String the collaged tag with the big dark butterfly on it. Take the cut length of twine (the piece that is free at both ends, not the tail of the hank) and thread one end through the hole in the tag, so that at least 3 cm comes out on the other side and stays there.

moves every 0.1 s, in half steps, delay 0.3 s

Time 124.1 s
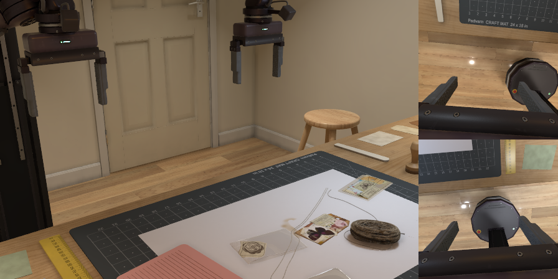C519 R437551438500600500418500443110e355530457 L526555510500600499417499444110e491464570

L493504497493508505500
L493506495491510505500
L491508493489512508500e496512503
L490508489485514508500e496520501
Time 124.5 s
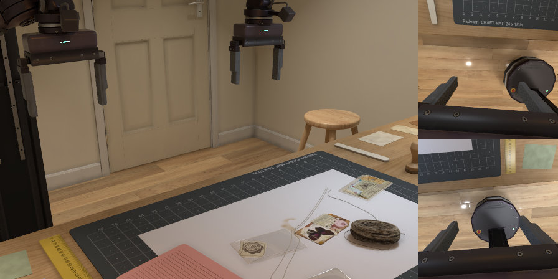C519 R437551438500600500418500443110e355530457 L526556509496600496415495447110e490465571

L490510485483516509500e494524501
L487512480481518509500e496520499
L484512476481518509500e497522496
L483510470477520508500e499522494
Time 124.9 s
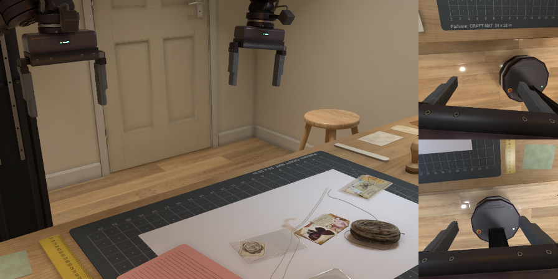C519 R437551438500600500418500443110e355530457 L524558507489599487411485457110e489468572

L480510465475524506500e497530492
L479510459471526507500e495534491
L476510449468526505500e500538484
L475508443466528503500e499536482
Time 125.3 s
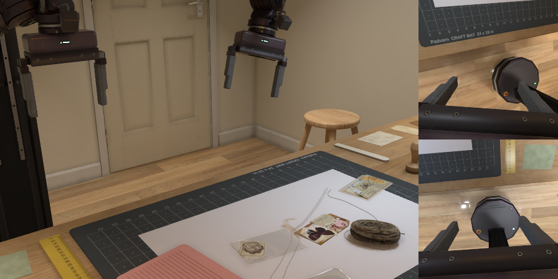C519 R437551438500600500418500443110e355530457 L521561501480594474407473474110e488474572

L474504435462532502500e502536475
L471502428459534498500e504536471
L470498422457536495500
L467496418454538491500
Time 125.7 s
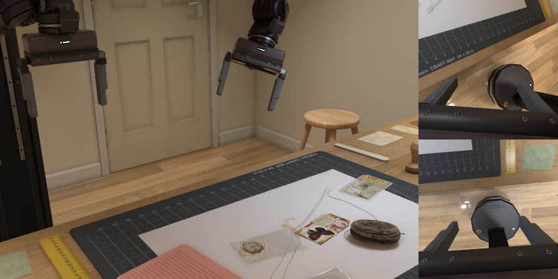C519 R437551438500600500418500443110e355530457 L517564489469585457406467502110e487482569

L465494416451542487500
L463492415451544481500e514526449
L463490415448546476500e516518447
L463490421447548470500e517514443
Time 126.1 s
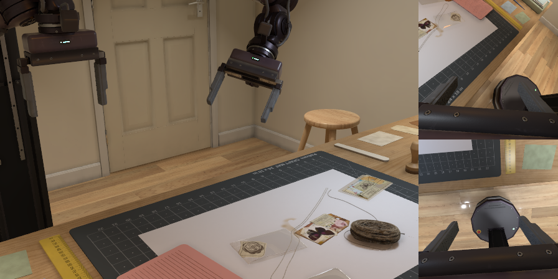C519 R437551438500600500418500443110e355530457 L510564471458569441411478539110e488490562

L464488425446548466500e517510443
L467488430446548462500e519504440
L470488436445546460500e519500440
L474490437445544458500e518494436
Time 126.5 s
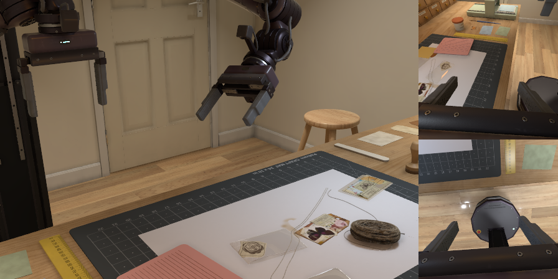C519 R437551438500600500418500443110e355530457 L503562453447554434430516570110e491494550

L476494439449544455500e518492430
L481498440454542454500e517488427
L487506441460540454500
L493510444466540453500
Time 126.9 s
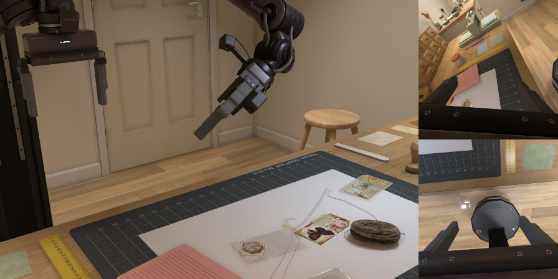C519 R437551438500600500418500443110e355530457 L497560438438544435469563571110e495494538

L502512447472540452500
L514508449478538449500
L529502451482538446500
L543492453485538444500
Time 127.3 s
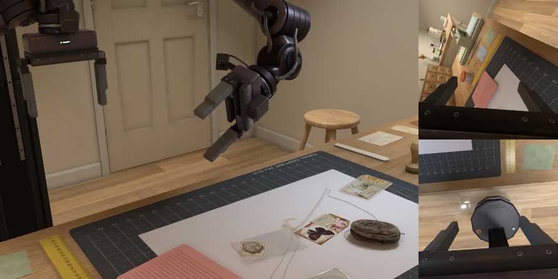C519 R437551438500600500418500443110e355530457 L495562425434548442515584552110e498491521

L558476455487538441500
L569462459487536439500
L575452464489536439500e486446433
L579446474493536442500
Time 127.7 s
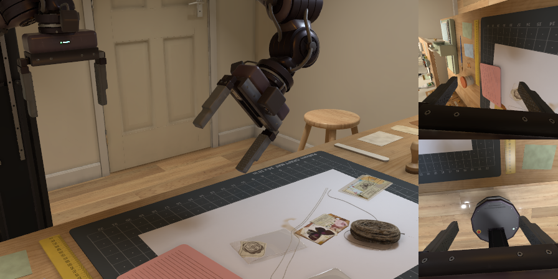C519 R437551438500600500418500443110e355530457 L506561413444569454566571526110e498479498

L577444486498536446500
L571450499501534451500e479460453
L563462513505532457500e477472459
L555476526510532462500e479480467
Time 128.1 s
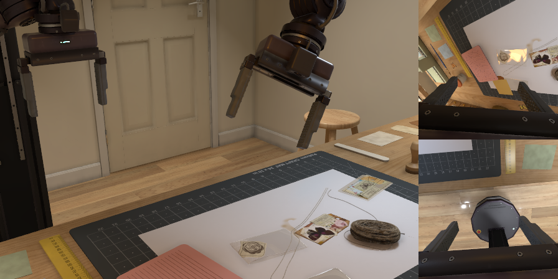C519 R437551438500600500418500443110e355530457 L524550407467586462593536500110e495466487

L546488537513530468500e482488476
L535498545516526473500e485498480
L528506550519524479500
L522510553520522483500
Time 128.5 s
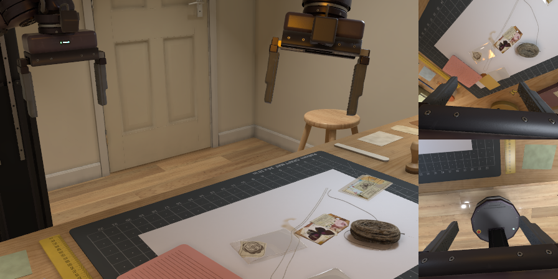C519 R437551438500600500418500443110e355530457 L538545411485595473597508477110e492460481

L516512550518520487500
L512512551517518489500e493512491
L509510545513516492500
L506508538511512494500
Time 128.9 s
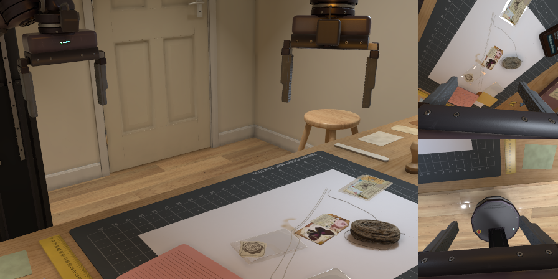C519 R437551438500600500418500443110e355530457 L544547420494599487593500463110e491460480

L503506532512508496500
L499504522508506497500
L496502515504504497500
hold
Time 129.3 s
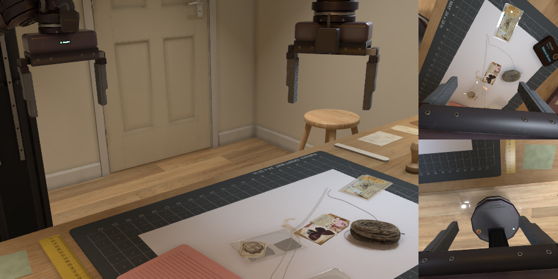C519 R437551438500600500418500443110e355530457 L547550429499600498588500452110e490461479

hold
hold
hold
hold
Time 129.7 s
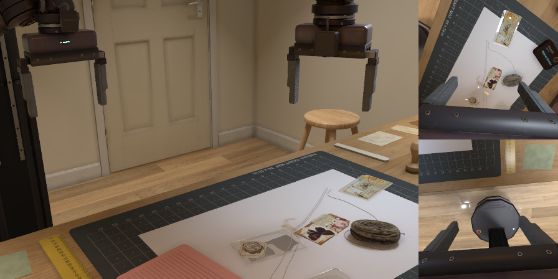C519 R437551438500600500418500443110e355530457 L548550430500600500587500451110e491461480

R498502500 L493500505
R498512500e504512499 L493510505e490524489
R496524501e504526499 L495524505e490540487
R496536501e504536499 L492536503e493546491
R498544500e502540500 L494542503e493548493
R498548500e502540500 L492546503e493550493
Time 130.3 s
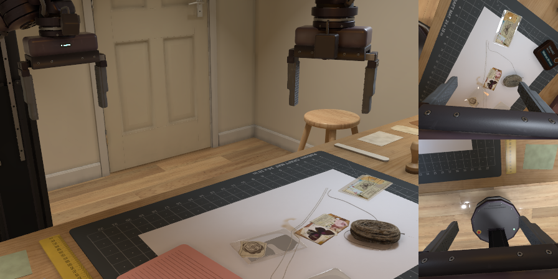C519 R437554438500600500418500443110e355532457 L548553431500600500587500451110e490465479

R496542501e502540500 L492540503e495546495
R496538501e504540499 L494536503500500500500e497542496
R498538500e504540499 L495536505e497544496
R498540500e504540499 L495536505e495546495
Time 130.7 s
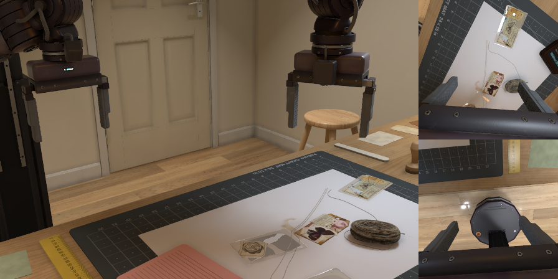C519 R437564438500600500418500443110e354541457 L548563430500600500587500451110e489475478

R498540500e504540499 L494538503e495546495
R498540502e504540501 L492540503e495546497
R498536502e504540499 L493536505e497544496
R496536501e504540499 L495534505e497544496
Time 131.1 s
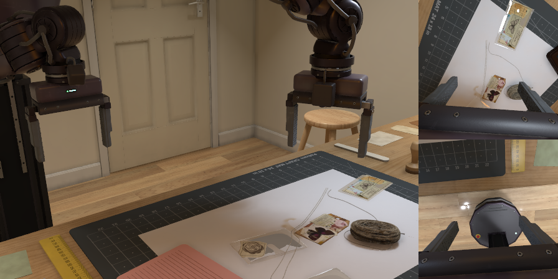C519 R437574438500600500418500443110e354550457 L548572430500600500587500451110e489484478

R496540501e504540499 L495536505e495546497
R498538500e504540499 L494536503e495544497
R498538500e504540499 L494538503e495544497
R498538500e504540499 L494536503e495546497
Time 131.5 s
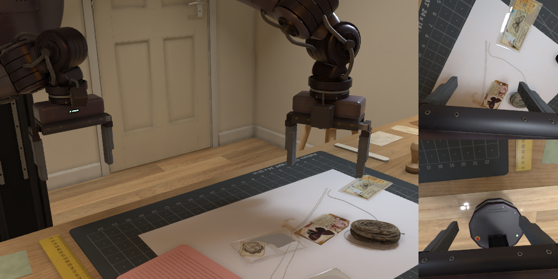C519 R437581438500600500418500443110e354557457 L548580431500600500587500451110e489490478

R498538500e504540499 L494536503e497546496
R498532500e506540499 L494530503e498540498
R498522500e508534499 L495520505e500532498
L495508505
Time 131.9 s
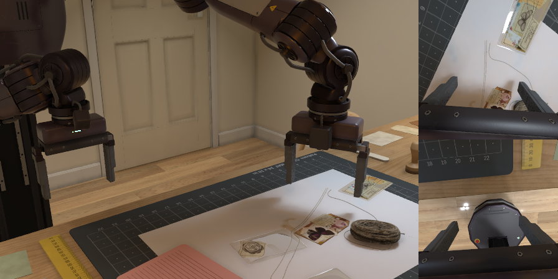C519 R437591438500600500418500443110e355568457 L548590430500600500587500451110e489501478

hold
hold
R496502501
hold
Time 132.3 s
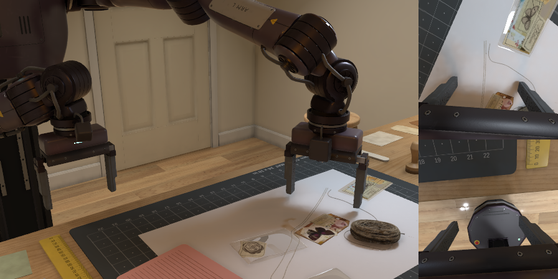C519 R437594438500600500418500443110e355573457 L548593430500600500587500451110e490505479

L494498503500500500460
L493498505500500500460
L489498508500500500460
L487498508500500500460
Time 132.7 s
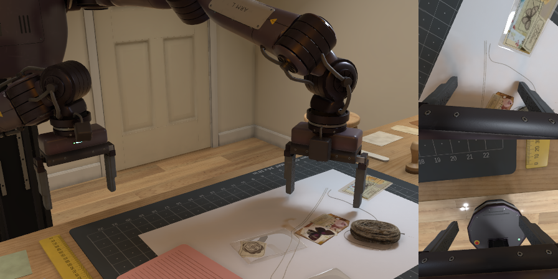C519 R437594438500600500418500443110e355573457 L548593430500600500587500451110e490505479

L487498506500500500460
L491500505500500498460
L491500505500500498460
L493502505500500500466
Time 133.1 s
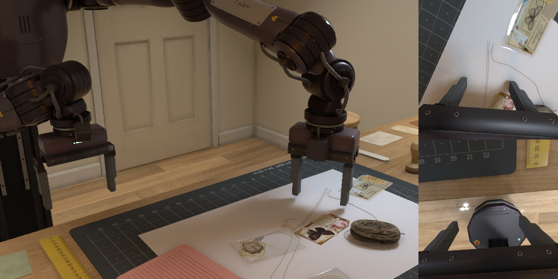C519 R437594438500600500418500443110e355573457 L546593431499600500587500451069e491504480

L492502503
L494504503
L494504503
L494506503
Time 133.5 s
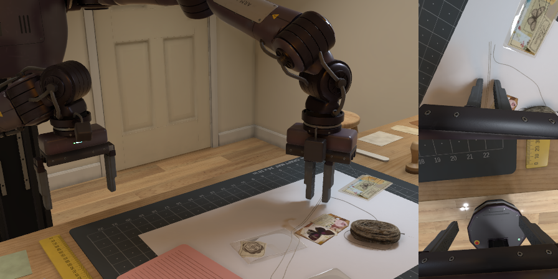C519 R437594438500600500418500443110e355573457 L546594432500600500587500451013e493503482

L496504503
L496502503
hold
hold
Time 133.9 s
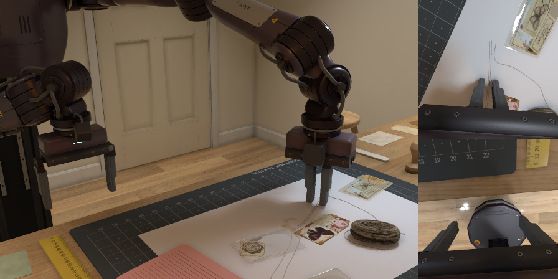C519 R437594438500600500418500443110e355573457 L546596431500600500587500451013e492504482

L495498505
hold
hold
hold
hold
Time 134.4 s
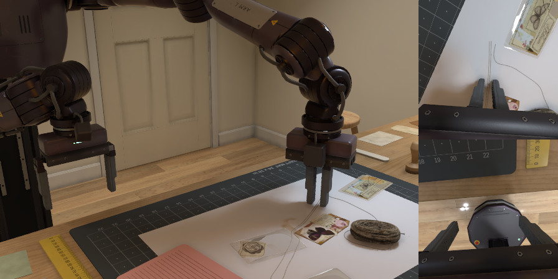C519 R437594438500600500418500443110e355573457 L546596431500600500587500451013e492504482

hold
L493496505
L491496505
L491496505
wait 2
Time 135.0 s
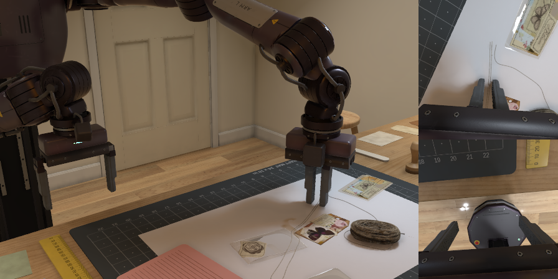C519 R437594438500600500418500443110e355573457 L545596432500600500587500451013e493503483

hold
L500498500
L502498498
L500498498
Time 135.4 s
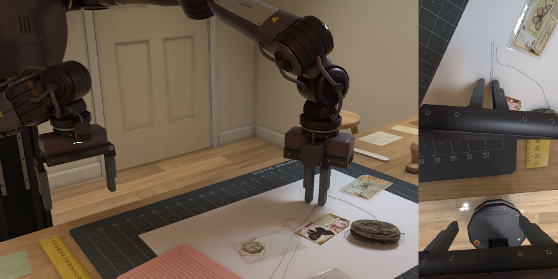C519 R437594438500600500418500443110e355573457 L545596432500600500587500451013e493503483

L496500503
L495502505
hold
hold
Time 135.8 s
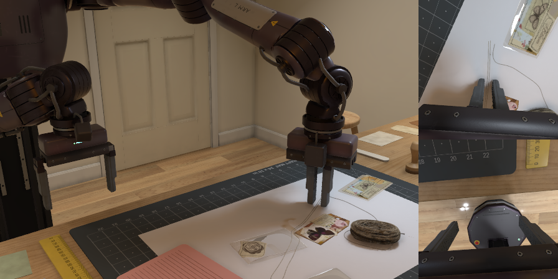C519 R437594438500600500418500443110e355573457 L546596431500600500587500451013e491505481

hold
hold
hold
hold
L494500503
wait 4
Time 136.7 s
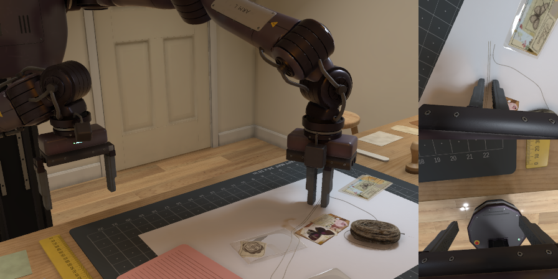C519 R437594438500600500418500443110e355573457 L546596431500600500587500451013e491505481

hold
hold
hold
L494500503500500500497
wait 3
L495498505500500500497
hold
L496498503500500500497
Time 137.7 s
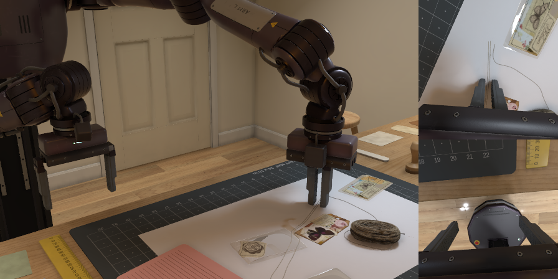C519 R437594438500600500418500443110e355573457 L546596431500600500587500451011e491505481

hold
hold
hold
hold
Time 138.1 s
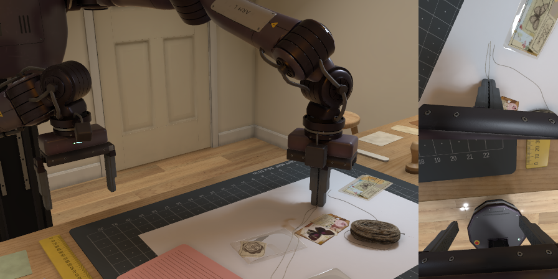C519 R437594438500600500418500443110e355573457 L546596431500600500587500451001e491505481

L494498503
L494496503
L494488503
L493484505500498500500
L483484509500490500500
L474486514500482500500
L464482518500474500500
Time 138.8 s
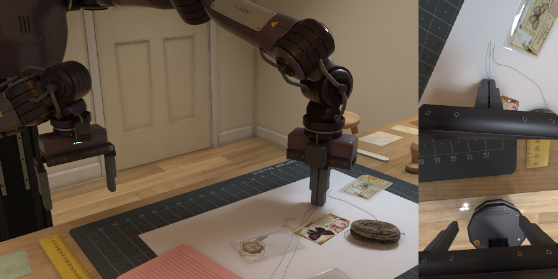C519 R437594438500600500418500443110e355573457 L546596431499600500587501451001e491505481

L457482521500470500500
L454480519500468500500
L452482516500466500500
L451486510500466500500
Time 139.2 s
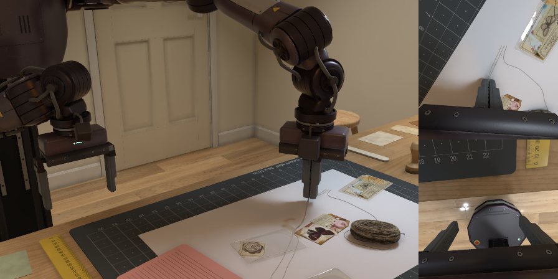C519 R437594438500600500418500443110e355573457 L542593433499600500593501462001e497500489

L451490508500466500500
L450492504500466500500e504490516
L448496502500466500500
L445496498500466500500
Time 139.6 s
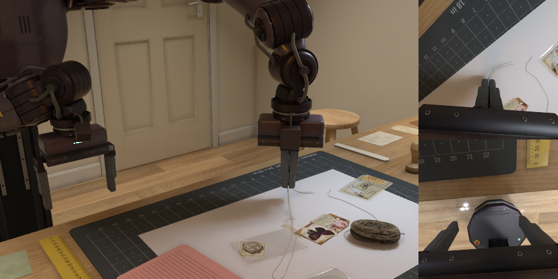C519 R437594438500600500418500443110e355573457 L531589437500600500599500490001e503497502

L445500498500466502500e500498502
L446502492500466502500e496492490
L448504488500466500500
L449504484500466500500
